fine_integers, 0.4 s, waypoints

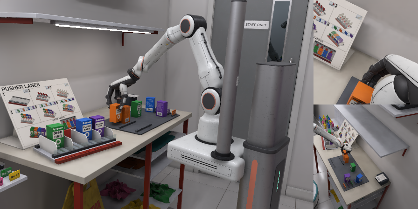R 705 -9 118, -4 21 -98, 98 19 0, 40, tips 22 35 177, 34 97 178, 9 96 178, -14 57 87, -30 57 78. Base. Camera -509 1142 513, 61 -76 -22, -78 -63 5
70501,-882,11757,-18901,-22909,-2008,4039,2151,3470,17663,3376,9656,17819,882,9623,17818,-1396,5693,8684,-2981,5713,7785,0,0,0

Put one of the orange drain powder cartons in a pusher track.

69841,462,17866,-18890,-22908,-1993,2539,2212,4426,17497,3333,9269,17694,833,9180,17641,-1390,5851,8117,-3007,5831,7439,5,-3,0
